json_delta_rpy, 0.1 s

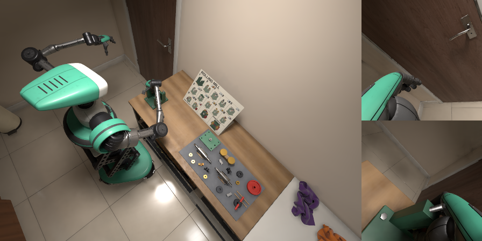R 470 95 65, 16 -5 -99, -2 100 -5, 11, tips 15 34 125, 21 59 125, 4 60 125, -12 99 122, -28 99 105. L 384 485 258, 18 11 -98, -85 -48 -21, 96, tips 15 12 123, 21 -106 124, 4 -106 125, -13 -107 122, -28 -104 102. Base. Camera 42 -647 1187, 35 31 -88, 76 -64 7

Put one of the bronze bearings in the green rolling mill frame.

{"right": {"position": {"x": 0.0, "y": -0.4, "z": -2.1}, "grip": 0.00}}
